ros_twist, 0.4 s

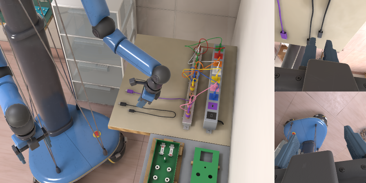R 441 -261 221, 0 0 -100, 0 -100 0, 94. L 421 234 76, -31 -25 -92, 64 -77 0, 20. Base. Camera 1222 -356 1387, -51 37 -78, 62 79 -3

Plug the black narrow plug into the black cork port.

right_twist: {linear: {x: 0.000, y: 0.000, z: 0.000}, angular: {x: 0.00, y: 0.00, z: 0.00}}
right_gripper: {position: 0.094}
left_twist: {linear: {x: -0.001, y: -0.006, z: -0.025}, angular: {x: -0.05, y: 0.08, z: -0.01}}
left_gripper: {position: 0.020}
cmd_vel: {linear: {x: 0.000, y: 0.000}, angular: {z: 0.000}}
